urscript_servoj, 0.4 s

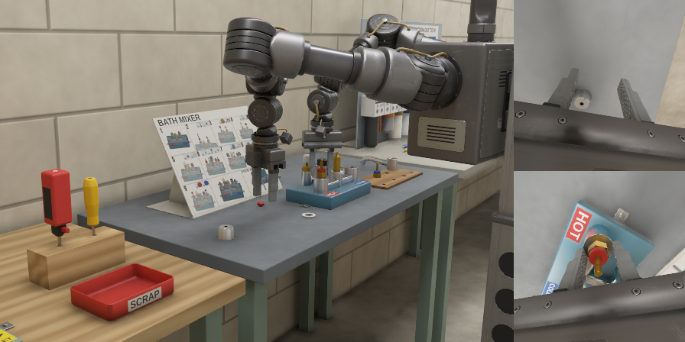R joints 109 -17 -120 86 -56 21 -123, 459 89 922, 0 -1 -100, 67 74 0, 38. L joints 115 59 -128 127 -70 1 -127, 401 391 921, 0 0 -100, -98 19 -1, 56. Torso joints 728. Base. Camera -585 1430 1304, 68 -70 -22, -72 -70 1
servoj([1.9093, -0.3052, -2.0868, 1.5000, -0.9797, 0.3613, -2.1522]) # right
rq_move(167) # right
servoj([2.0107, 1.0321, -2.2293, 2.2160, -1.2151, 0.0124, -2.2189]) # left
rq_move(125) # left
set_torso([0.728])
set_base([0.000, 0.000, 0.0000])

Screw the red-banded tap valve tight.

servoj([1.9093, -0.3006, -2.0848, 1.5104, -0.9764, 0.3501, -2.1477]) # right
rq_move(218) # right
servoj([2.0104, 1.0321, -2.2293, 2.2152, -1.2150, 0.0126, -2.2197]) # left
